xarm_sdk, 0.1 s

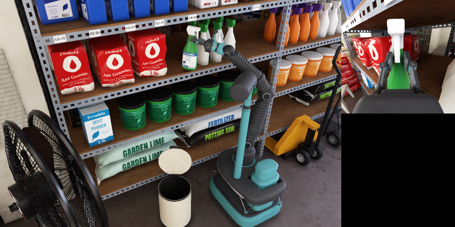R 340 302 1354, 73 64 24, 66 -75 -1, 28. Camera -1163 1204 1917, 76 -36 -54, -45 -89 -3
arm.set_servo_cartesian([340.3, 301.8, 1353.6, -1.9, -76.1, -136.7])
arm.set_gripper_position(244)

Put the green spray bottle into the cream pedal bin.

arm.set_servo_cartesian([285.2, 292.8, 1351.5, 0.6, -74.8, -132.2])
arm.set_gripper_position(160)
